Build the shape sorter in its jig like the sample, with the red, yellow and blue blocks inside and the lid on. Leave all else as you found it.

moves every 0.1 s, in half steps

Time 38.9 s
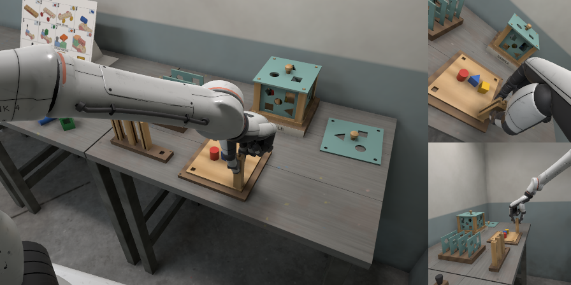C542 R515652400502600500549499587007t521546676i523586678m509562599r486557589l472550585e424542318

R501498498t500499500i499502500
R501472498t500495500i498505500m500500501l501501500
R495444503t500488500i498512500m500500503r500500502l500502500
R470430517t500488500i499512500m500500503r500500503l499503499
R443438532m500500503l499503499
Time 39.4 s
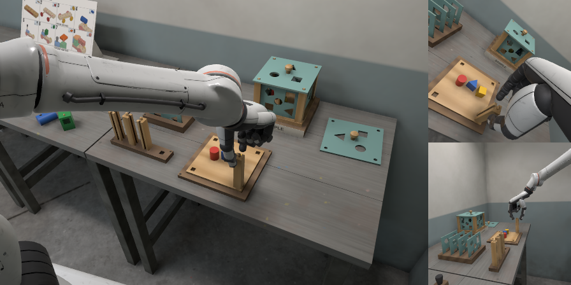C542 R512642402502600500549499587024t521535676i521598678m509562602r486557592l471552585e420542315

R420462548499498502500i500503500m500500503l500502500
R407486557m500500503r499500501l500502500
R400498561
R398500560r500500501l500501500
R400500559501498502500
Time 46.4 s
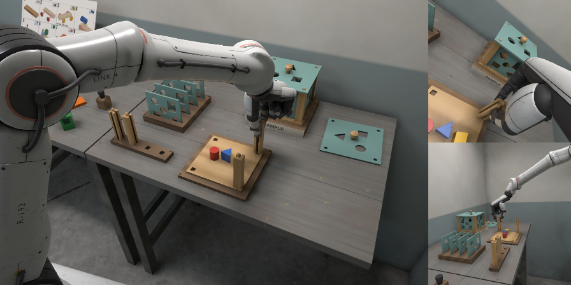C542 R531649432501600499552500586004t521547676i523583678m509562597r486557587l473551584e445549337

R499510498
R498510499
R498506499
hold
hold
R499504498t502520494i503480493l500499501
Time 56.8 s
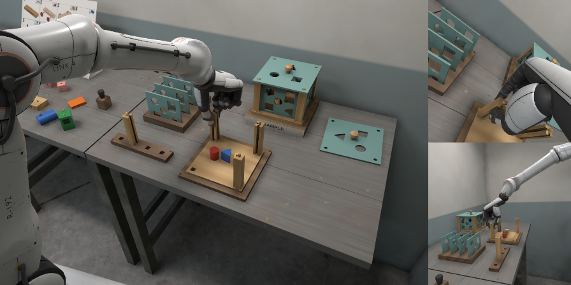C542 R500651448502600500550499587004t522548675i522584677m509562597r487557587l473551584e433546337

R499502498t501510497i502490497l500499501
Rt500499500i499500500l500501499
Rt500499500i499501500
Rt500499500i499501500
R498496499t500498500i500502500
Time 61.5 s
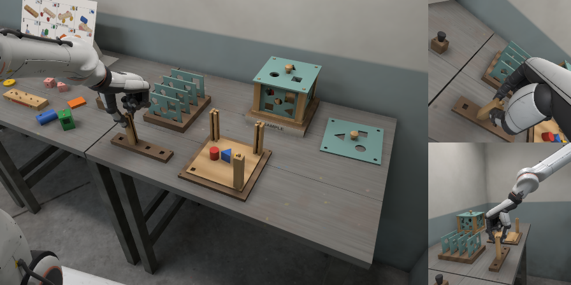C542 R436650448500600500546500589003t521548675i527584678m509562595r486558585l472552583e418542322

R514458487
R544454469
R575474449
R593494437
R595504437500502500500
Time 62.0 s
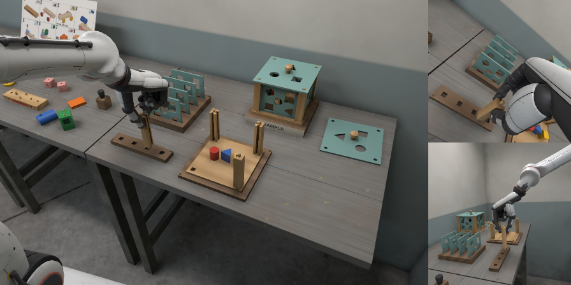C542 R453643437500600500546500589003t519549675i527584678m509562595r486558585l472552583e417542312

R595508437
R595508437
R595508438
R590508440
R572506452
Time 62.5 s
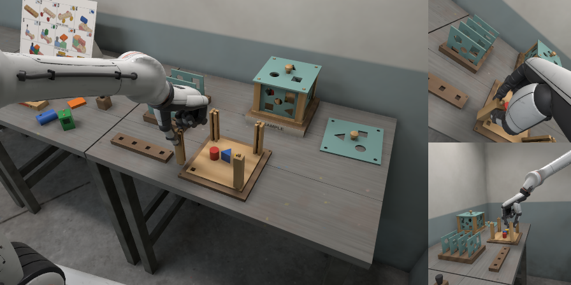C542 R478645420499600501547500588003t519549675i527584678m509562595r486558585l472552583e414542308

R556506464
R531504480
hold
hold
hold
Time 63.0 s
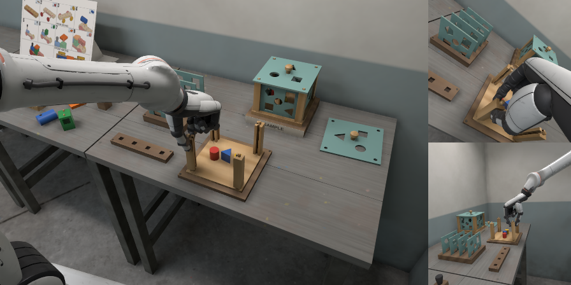C542 R483646417500600500547500588003t519549675i527584678m509562595r486558585l472552583e414542309

hold
hold
hold
R500500500
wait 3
R502498499502510501500
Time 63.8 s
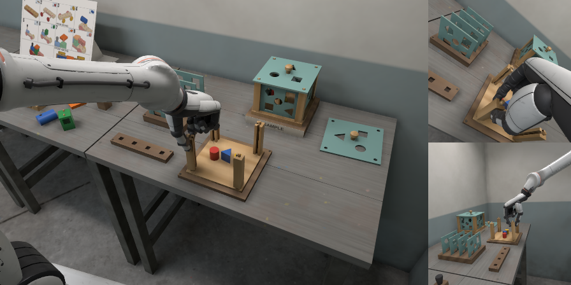C542 R483646417500600500547500588003t519549675i527584678m509562595r486558585l472552583e414542309

R502498499504520501500
R502498499504524499500
R504498499504524499500
R504498499504522499500
R503498497502522499500
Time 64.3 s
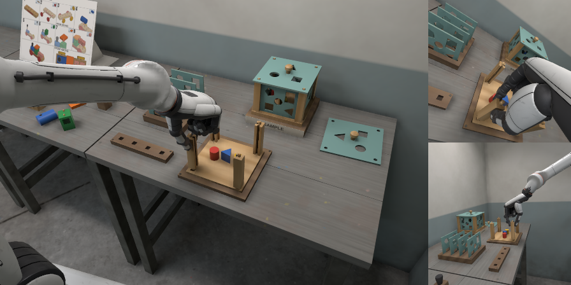C542 R484646417500600504564497577003t519549675i527584678m509562595r486558585l472552583e413542307

R502498499502514501500
hold
hold
hold
hold
R499502498498502499500
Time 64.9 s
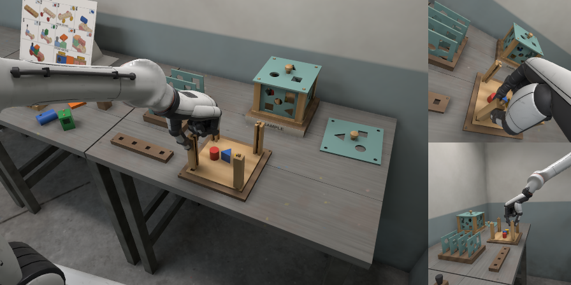C542 R484646417500600505568496573003t519549675i527584678m509562595r486558585l472552583e413542307

R499506498496504501500
R498510499498504501500
R498510499
R499514498
R500500500
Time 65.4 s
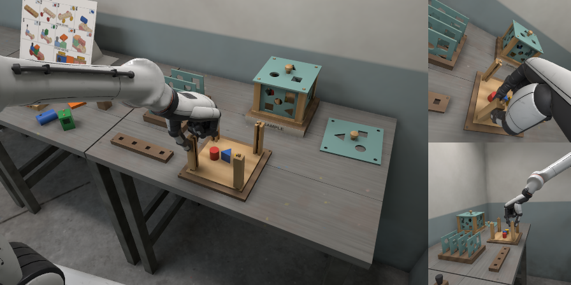C542 R484647417500600504570497571003t519549675i527584678m509562595r486558585l472552583e414542307

hold
hold
R501500498
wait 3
R499500498
R497500497502502499500
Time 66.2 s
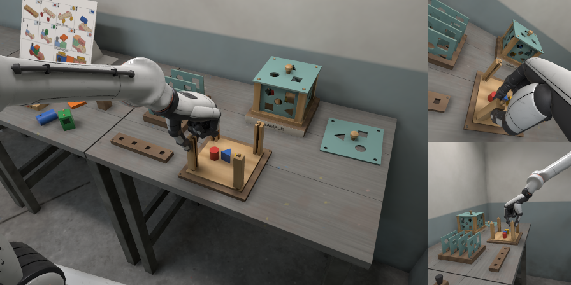C542 R484647417500600504570498571003t519549675i527584678m509562595r486558585l472552583e414542307

R497504497
R498508499
R500512500
R501516498
R501500498
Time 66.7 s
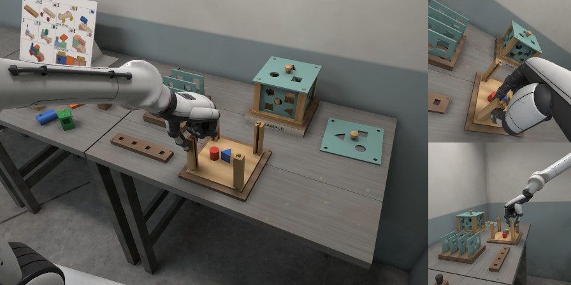C542 R484647417501600505570496571003t518549675i527584678m509562595r486558585l472552583e414542307

hold
hold
hold
R500496500
hold
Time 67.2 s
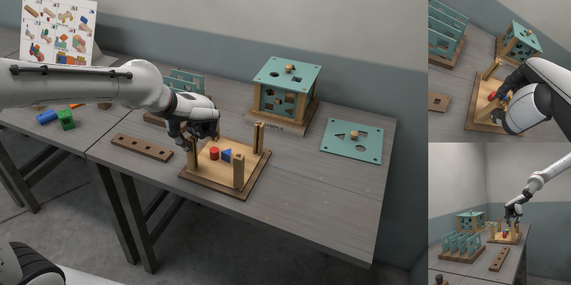C542 R484647417500600504571497571003t518549675i527584678m509562595r486558585l472552583e414542307

hold
R501496498501502498500
R500496500501504498500
R500502500
R500508500
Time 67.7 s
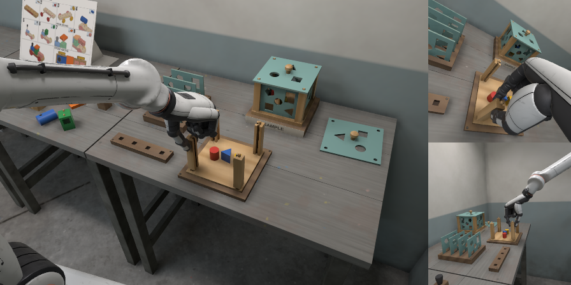C542 R484647417501600505572496570003t518549675i527584678m509562595r486558585l472552583e413542306

R501512498
R501516498
R501498498
hold
hold
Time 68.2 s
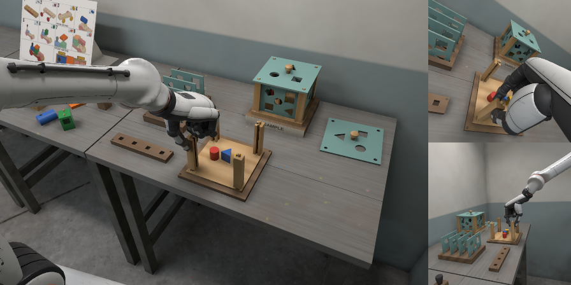C542 R484647417501600505572496570003t518549675i527584678m509562595r486558585l472552583e413542306

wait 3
R501500498
R499500498502500501500
hold
R501506498502500501500
R501510498
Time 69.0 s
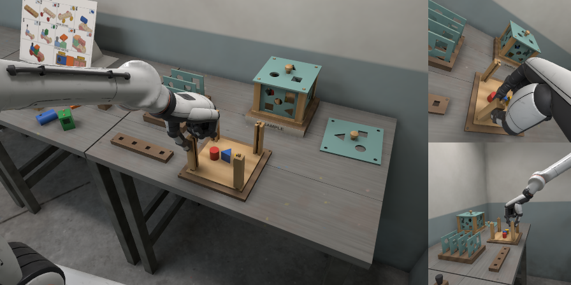C542 R484647417501600506572495570002t518549675i527584678m509562595r486558585l472552583e413542306

R499514498
R500500500500500500500
hold
hold
R501500498
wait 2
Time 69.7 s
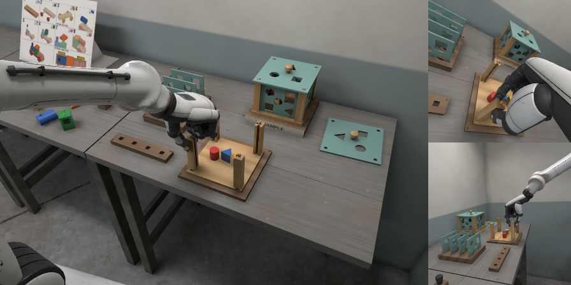C542 R484647417501600506572495569003t518549675i527584678m509562595r486558585l472552583e413542306

R498500499
R499498498
R499494498
R498494499498498499500
R496496501
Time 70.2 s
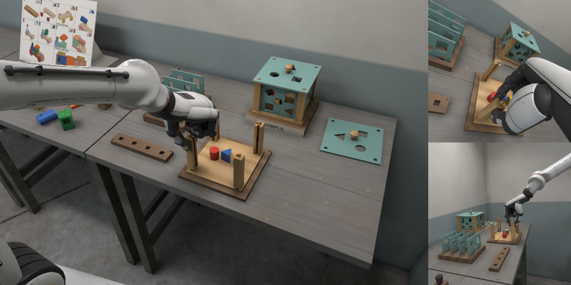C542 R483646417501600506571495570003t518549675i527584678m509562595r486558585l472552583e413542305

R496498499
hold
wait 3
R502500501
hold
hold
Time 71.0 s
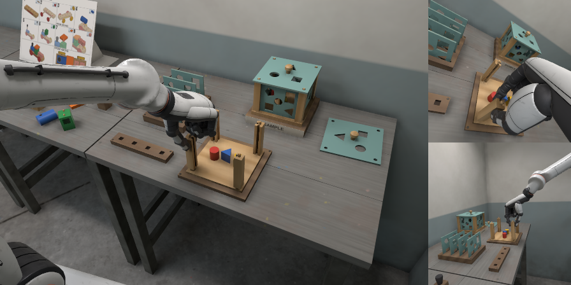C542 R483646417501600505571495570003t518549675i527584678m509562595r486558585l472552583e413542305

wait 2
R501502498
R499504498
R498506499
R500508500502500499500
R501510498
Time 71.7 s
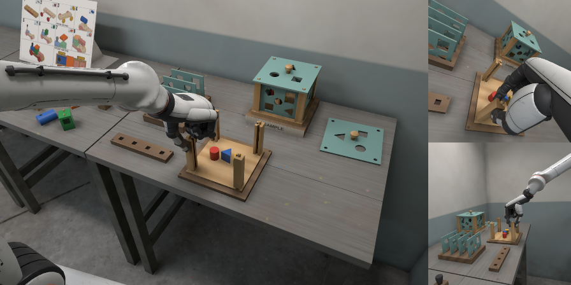C542 R483647417501600506571495570003t518549675i527584678m509562595r486558585l472552583e413542306

R501508498500500500500
R500508500
R500506500
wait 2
R500502500t503517495i500483494l500499501
R500504500t500499500i500499500l500501500
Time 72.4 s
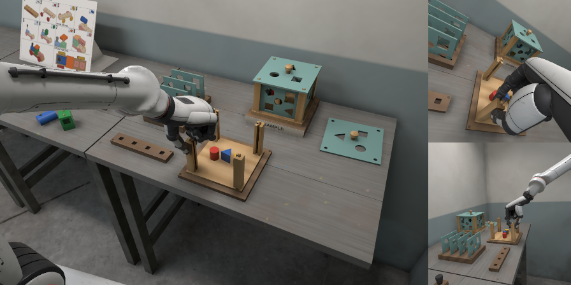C542 R483649417502600506571495570003t518549675i527584678m509562595r486558585l472551583e413542306

Ri500501500l500501500
Rt500499500i500501500l501500500
Rt501499500i500502500l501500500
R501496498t501498500i500502500l501500500
R501476498t502490501i498510500m500500504r500500503l500502501
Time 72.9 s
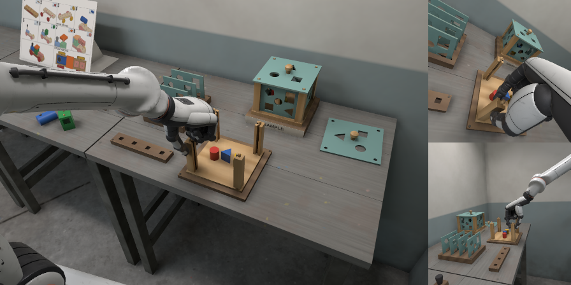C542 R483649417502600506571495570009t518545675i527588678m509562596r486558585l471552583e414542306

R500454500t502491501i496509500m500500507r500499506l500502500
R496434507500498500500t502494501i496506500m500500507r500499506l500502500
R492430514499496502500i497501500m500500505l500502501
R487454532498496501500t501499500i498500500r499500503
R484490541498496499500m500500502l500501501
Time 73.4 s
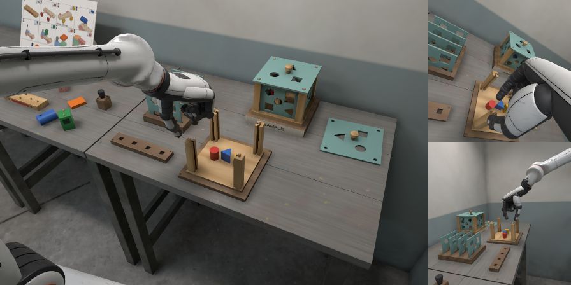C542 R481635422502600505569495572021t521537676i522596678m509562604r486557593l470555585e412542303

R487506530i499500500
Rr500500501
hold
R501500498
hold
Rt500494502i500508502m499500506
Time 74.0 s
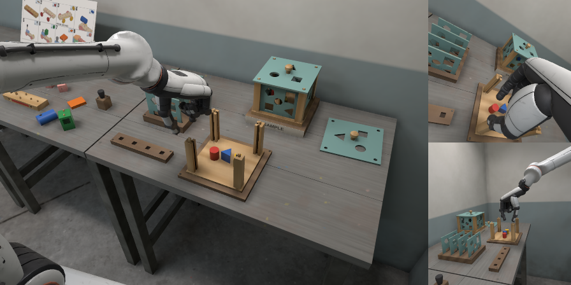C542 R480636424502600505569495572021t521537676i522597678m509562605r486557594l470555585e414542306

Rt500479503i502520502m498502527
Rt500464501i507537501m497531558
Rt501462498i507539497m498578561
Rt501471496i505523497m500572537
Rt500484497i506513497m503542509
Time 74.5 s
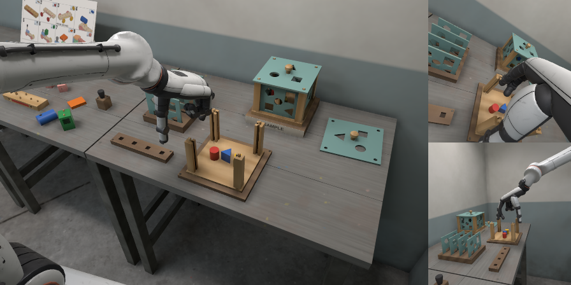C542 R480636424502600505569495572124t522491677i529643678m506629678r486557594l470555585e414542306

Rm503520500
hold
R500498500t500506501i501495501m500497500
R497500510499498502500t500511501i500489501m500488500
R492500523t500513501i500486501m500488500
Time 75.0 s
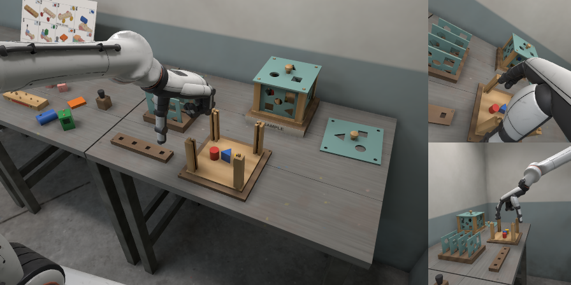C542 R480636424501600505569495572133t521489676i534645678m509643678r486557594l470555585e414542307

R485502537500496500500t500512500i500488500m500489500
R481502546500494500500t500512500i500489500m500488500
R476504556500492500500t500512500i500489500m500488500
R475504559500490500500t500512500i500489500m500488500
R474504563500488500500t500511500i500489500m500488500
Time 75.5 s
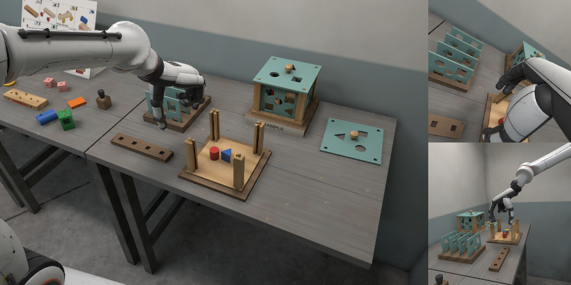C542 R474637438501600504564497577088t521512677i533622678m509621678r486557594l470555585e419542316

R471504565499488502500t500510500i500489500m500488500
R472504563499488502500t500510500i500488500m500488500
R474504561500488500500t500509500i500488500m500488500
R474504563500488500500t500509500i500488500m500488500
R474504561500488500500t500509500i500487500m500488500
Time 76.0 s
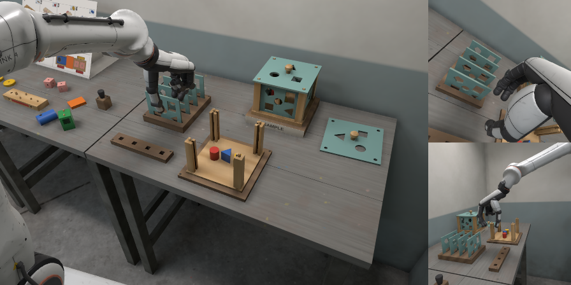C542 R467639456500600501555499584053t521527677i533602678m509600678r486557594l470555585e423544330

R474504561500488500500t500510500i500488500m500494500
R475504559500490500500t500510500i500494500m500495500
R476504556500492500500t500501500
R478502548502494501500t501511497i499493498m500491498r500500498l500501498
R483500539t500503500i500498500m500498500r500501500l500501500
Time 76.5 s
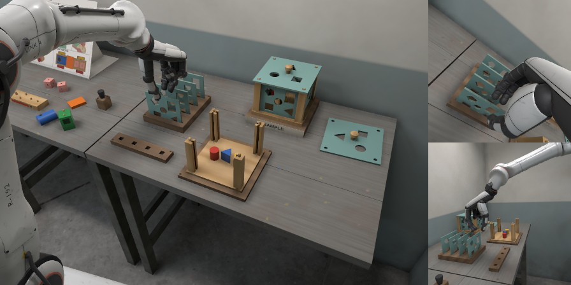C542 R460641472500600499547500588029t521539676i533590678m509589678r486557593l470555584e425547344

R488500528t500503500r500500501
R494498513i500501500m500501500r500500501
R499498504t500501500i500501500m500501500
hold
hold
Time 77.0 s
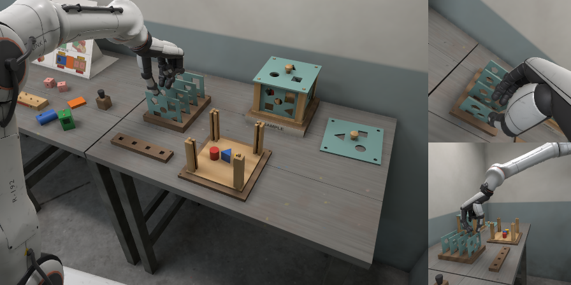C542 R458641477500600500547500588026t522542676i533590678m509590678r486557594l470556585e425549347

hold
hold
R501496496
hold
R501496496
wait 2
R499518498i500498500m500499500
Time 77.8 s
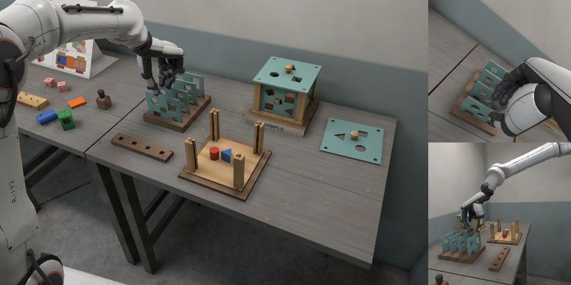C542 R458641476500600501547499588026t522543676i533590678m509590678r486557594l470556585e425549347

R499538498t500504500i500495500m500495500
R499548498i500495500
R501542498500500500500i500495500m500495500
R501524498t499503500i500495500m500495500
Ri500494500m500495500
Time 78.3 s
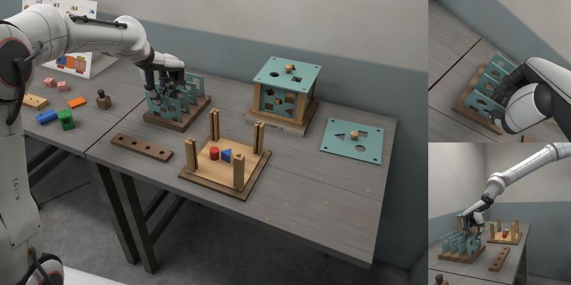C542 R458651476500600500547500588013t521547676i533582678m509582678r486557594l470556585e426550350

Rt500503501i500494500m500495500
Rt500503501i500494500m500495500
Rt500505500i500494500m500495500
Rt500506500m500495500
Rt500502499i500498499m500499500
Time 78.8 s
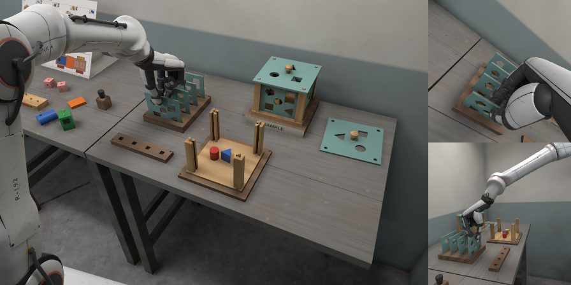C542 R458651476500600500547500588002t521551678i534575679m509575678r486557594l470556585e426550350

Rt501515495i498492497m500495497r500500498l501500498
Rt503529489i496486494m499488493r500500496l501500496
Rt505538483i495481491m498484490r500500496
Rr500500496l503497500
Rt505536484m499484491
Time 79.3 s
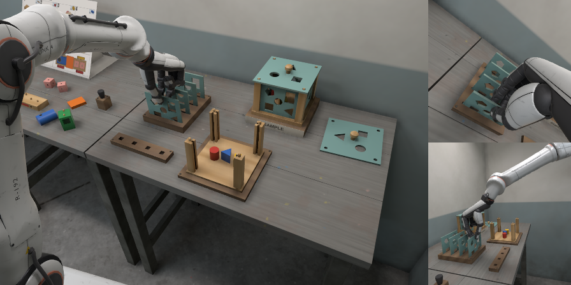C542 R458651476500600500547500588000t521554676i533574678m507574677r486557589l471554582e426550350

Rl502497501
Rl502498502
Ri495481491l502498503
Rl502498503
hold
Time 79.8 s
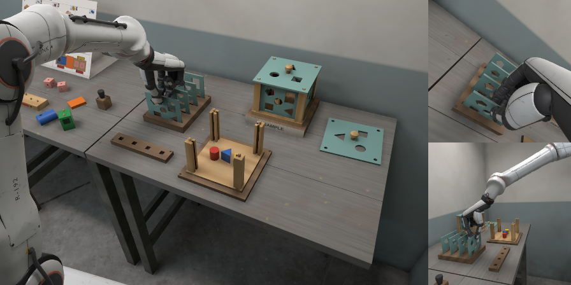C542 R458651476500600500547500588000t521554676i533574678m509574677r486557589l473550585e426550349

hold
hold
hold
R501466498
R507432496
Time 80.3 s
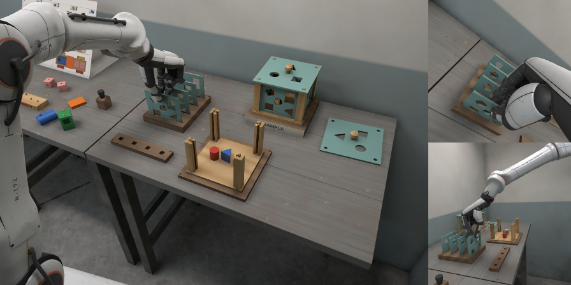C542 R458646476500600501547499588000t521554676i533574678m509574677r486557588l473550585e426550349

R539412486
R573412477
R594420470501498502500
R601430466503498503500
R604442455
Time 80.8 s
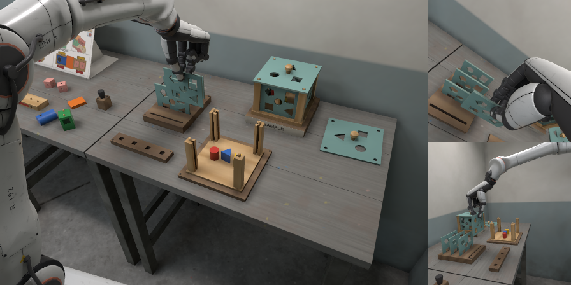C542 R480625469499600502546499589000t521554676i533574678m509574677r486557588l473550585e429547342

R602450442502500501500
R599462430504500501500
R597472422
R592482416502500501500
R589486415
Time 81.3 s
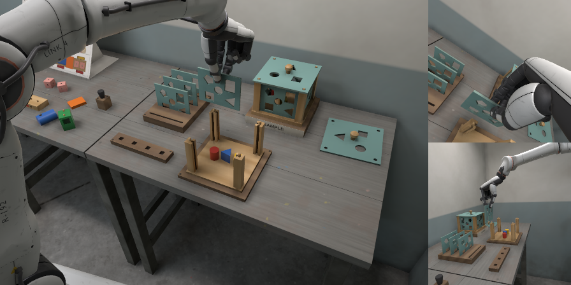C542 R507617449497600505546497589000t521554676i533574678m509574677r486557588l473550585e433546334

R570492428
R549496445500502500500
R523500469
hold
R498498499
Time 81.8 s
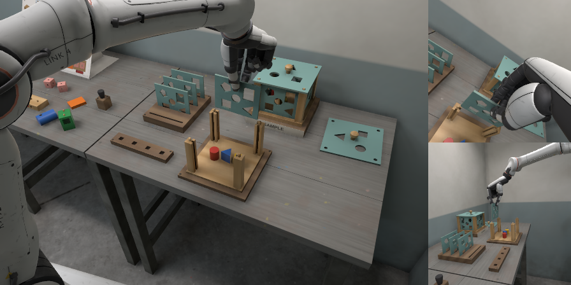C542 R516617439497600505547496588000t521554676i533574678m509574677r486557588l473550585e434545330

hold
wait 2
R498498499
R498500499
hold
hold
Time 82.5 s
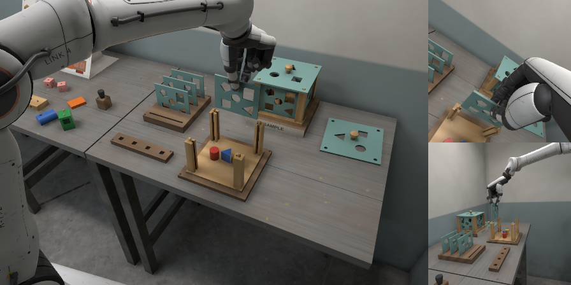C542 R516617440497600505547497588000t521554676i533574678m509574677r486557588l473550585e434545331

hold
hold
R500500500498498501500
R504504501493498504500
R504508501
R500508500
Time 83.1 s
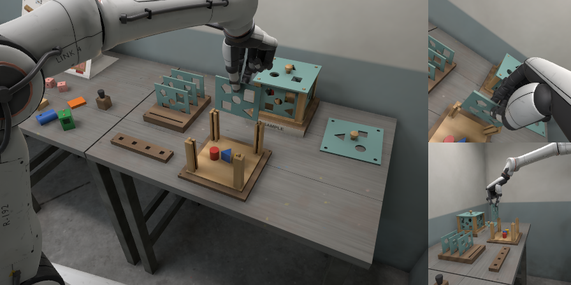C542 R517619440495600501546501589000t521554676i533574678m509574677r486557588l473550585e437546333

R498508499
R498508499
R501508496
R504504495
R503504497
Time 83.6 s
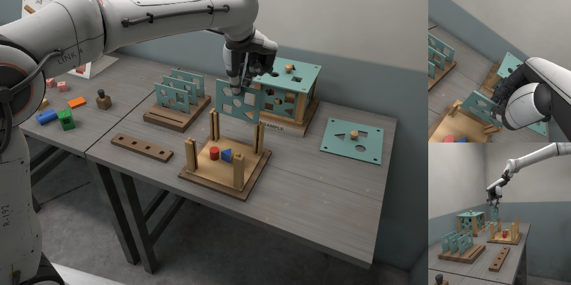C542 R517621440496600502546501589000t521554676i533574678m509574677r486557588l473550585e437546333

R501506498
R496508499501500498500
R494506500499500496500
R494502500
hold
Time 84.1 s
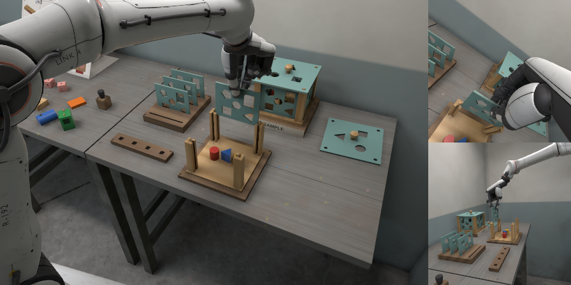C542 R517623440497600501546500589000t521554676i533574678m509574677r486557588l473550585e436546333

hold
R499514498498502499500
R498532499499502498500
R498546501499500496500
R498552499499500496500
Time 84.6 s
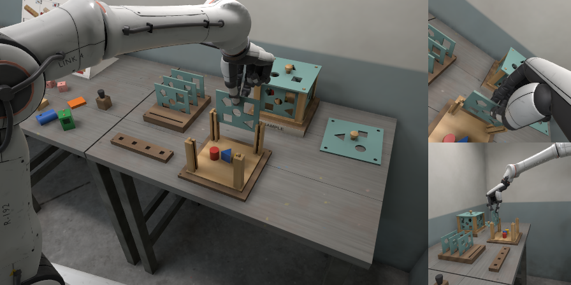C542 R517630440499600500547500588000t521554676i533574678m509574677r486557588l473550585e437546334

R496556499
R496556499
R496552499
R498548499
R499538498
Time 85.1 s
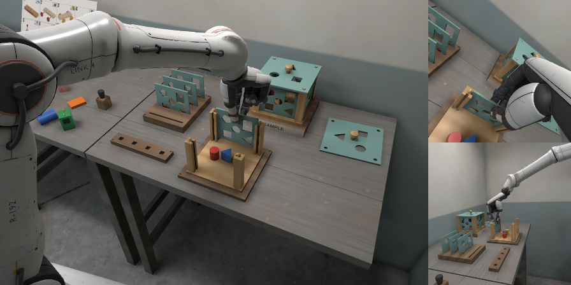C542 R516646440500600500547501588000t521554676i533574678m509574677r486557588l473550585e439547336

R499526498
R499512498
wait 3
R498500499t502518494i498490496m499492496l500499501
R498502499t499500500i500499500m500499500l500501500
Rt500499500i500501500m500501500l500501500
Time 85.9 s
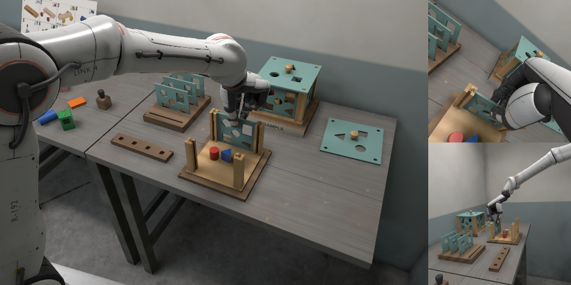C542 R516648440500600500547500588000t521553676i533575678m509575677r486557588l472550585e439548337

R499502498t500499500i500502500m500501500l501500500
Rt500499500i500502500m500502500l501500500
R499494498t500498500i500503500m500503500l501500500
R498470499t501492500i500510500m500511500r500500502l500502500
R492442506t501490500i500513500m500513500r500500503l500503499
